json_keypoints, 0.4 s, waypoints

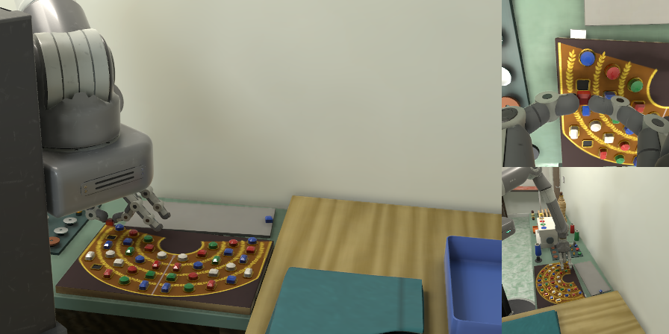R 363 368 65, 3 -4 -100, 59 -81 5, 10, tips 0 -20 158, 30 118 162, 0 14 160, -30 118 163. Base. Camera -590 -1088 892, 64 67 -37, 73 -68 2
{"arm": {"points": [359.4, 372.6, 184.4, 354.3, 379.7, 63.8, 372.2, 355.3, 65.4], "thumb": [0.0, -19.7, 158.1], "index": [30.3, 118.0, 162.0], "middle": [0.0, 13.9, 160.2], "ring": [-30.3, 117.5, 163.3]}, "base": [0.0, 0.0, 0.000]}

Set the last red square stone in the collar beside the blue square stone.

{"arm": {"points": [360.4, 372.3, 167.2, 355.5, 378.3, 46.7, 371.8, 356.0, 48.1], "thumb": [0.0, -19.4, 157.2], "index": [30.3, 117.9, 161.9], "middle": [0.0, 12.3, 159.6], "ring": [-30.3, 120.5, 160.6]}}
